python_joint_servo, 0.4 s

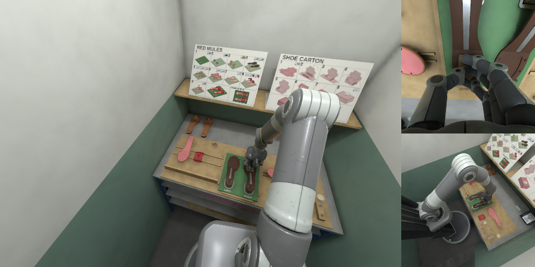R joints 11 46 3 106 -13 32 -94, 580 -78 858, 0 0 -100, 16 99 0, 0, tips 0 -6 174, 30 -5 173, 0 10 179, -30 -4 173. Torso joints 841. Base. Camera 19 168 1710, 67 10 -73, 15 -99 0
arm.servo_j([0.195, 0.809, 0.057, 1.851, -0.231, 0.558, -1.634])
arm.gripper.move(0.000)
arm.move_thumb(0.000, -0.006, 0.174)
arm.move_index(0.030, -0.005, 0.173)
arm.move_middle(0.000, 0.010, 0.179)
arm.move_ring(-0.030, -0.004, 0.173)
torso.move(0.841)
base.move(0.000, 0.000, 0.000)

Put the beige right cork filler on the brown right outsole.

arm.servo_j([0.197, 0.789, 0.059, 1.856, -0.235, 0.575, -1.639])
arm.move_thumb(0.000, 0.014, 0.162)
arm.move_index(0.030, -0.007, 0.172)
arm.move_middle(0.000, -0.008, 0.171)
arm.move_ring(-0.030, -0.007, 0.172)
